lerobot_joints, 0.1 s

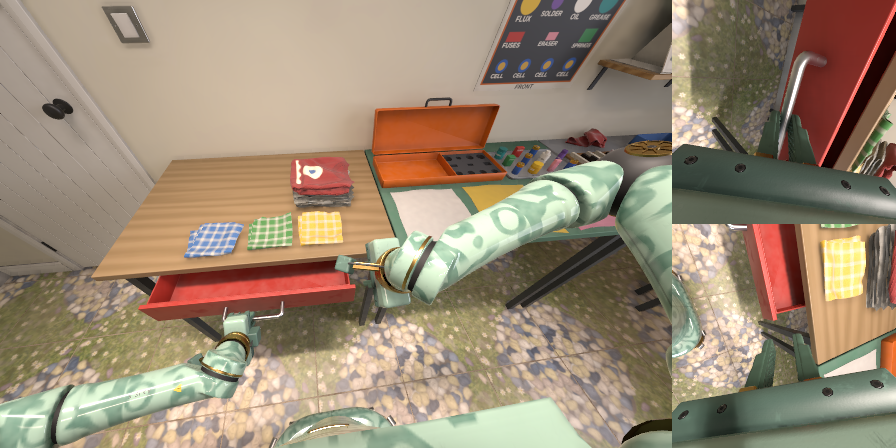R joints 96 39 -112 141 69 -92 46, 385 -112 915, 46 14 -88, 89 1 47, 23. L joints 37 45 -91 111 5 -80 30, 405 194 707, 71 1 -70, 70 -1 71, 12. Torso joints 312. Base. Head -8 48. Camera 155 -10 1346, 66 -9 -74, -14 -99 0
{"right_j1.pos": 96.3, "right_j2.pos": 39.3, "right_j3.pos": -111.7, "right_j4.pos": 140.9, "right_j5.pos": 69.0, "right_j6.pos": -92.3, "right_j7.pos": 45.7, "right_grip.pos": 21, "left_j1.pos": 37.4, "left_j2.pos": 45.1, "left_j3.pos": -90.5, "left_j4.pos": 111.1, "left_j5.pos": 5.0, "left_j6.pos": -80.4, "left_j7.pos": 29.7, "left_grip.pos": 11, "t1.pos": 312.0, "forward.pos": 0.0, "left.pos": 0.0, "turn_left.pos": 0.0, "pan.pos": -7.9, "tilt.pos": 47.9}

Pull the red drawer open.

{"right_j1.pos": 96.3, "right_j2.pos": 39.4, "right_j3.pos": -111.7, "right_j4.pos": 141.0, "right_j5.pos": 69.0, "right_j6.pos": -92.3, "right_j7.pos": 45.8, "right_grip.pos": 21, "left_j1.pos": 34.6, "left_j2.pos": 46.0, "left_j3.pos": -90.8, "left_j4.pos": 113.8, "left_j5.pos": 3.3, "left_j6.pos": -82.2, "left_j7.pos": 31.0, "left_grip.pos": 7, "t1.pos": 312.0, "forward.pos": -0.1, "left.pos": -0.2, "turn_left.pos": 0.0, "pan.pos": -8.0, "tilt.pos": 48.0}
